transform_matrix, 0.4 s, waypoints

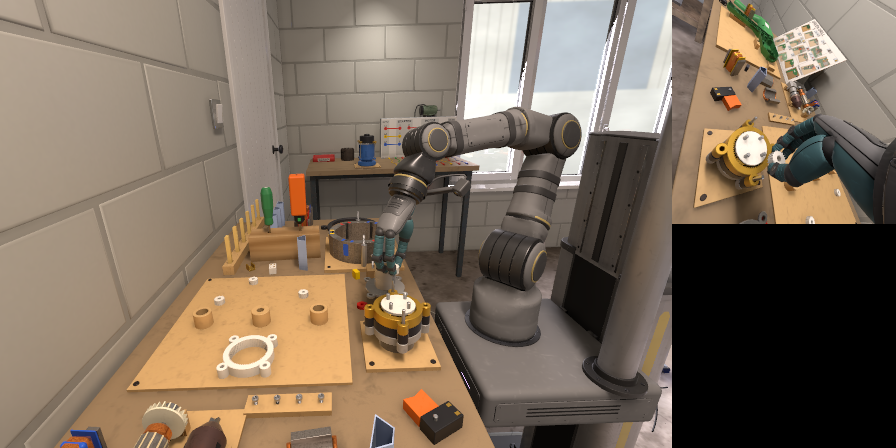R 321 110 131, 0 0 -100, 71 71 0, 12, tips 13 27 104, 21 51 106, 6 52 105. Base. Camera 418 614 383, -1 -94 -33, -100 2 -3
matrix: -0.706 0.708 0.001 0.321 0.708 0.706 -0.005 0.110 -0.004 -0.002 -1.000 0.131; gripper: 0.012; thumb: 0.013 0.027 0.104; index: 0.021 0.051 0.106; middle: 0.006 0.052 0.105
base: 0.000 0.000 0.000

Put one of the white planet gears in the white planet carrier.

matrix: -0.708 0.707 -0.003 0.304 0.707 0.708 -0.001 0.128 0.001 -0.003 -1.000 0.117; gripper: 0.000; thumb: 0.014 0.039 0.100; index: 0.019 0.044 0.103; middle: 0.005 0.045 0.102
